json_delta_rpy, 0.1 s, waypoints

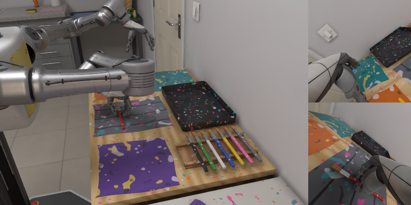R 429 88 817, 0 0 -100, 100 1 0, 14, tips 16 36 134, 25 66 135, 7 66 135, -11 66 131. L 578 347 1007, 0 0 -100, -100 0 0, 104, tips 9 10 133, 25 -112 135, 7 -113 135, -11 -113 131. Base. Camera 375 -924 1427, 18 85 -49, 97 -22 -4

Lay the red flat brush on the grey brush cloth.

{"right": {"position": {"x": 1.0, "y": -2.7, "z": 8.1}, "rotation": {"roll": -0.2, "pitch": 0.3, "yaw": 0.0}, "grip": 0.23, "thumb": {"thumb_x": -0.5, "thumb_y": -5.0, "thumb_z": 0.4}, "index": {"index_x": 0.2, "index_y": 3.5, "index_z": 0.2}, "middle": {"middle_x": 0.0, "middle_y": 3.4, "middle_z": -0.2}, "ring": {"ring_x": 0.0, "ring_y": 4.6, "ring_z": 1.0}}, "left": {"position": {"x": 0.0, "y": 0.2, "z": 0.0}, "rotation": {"roll": 0.0, "pitch": -0.1, "yaw": 0.0}}, "base": {"forward": 0.2, "left": 0.4, "turn_left": 0.0}}
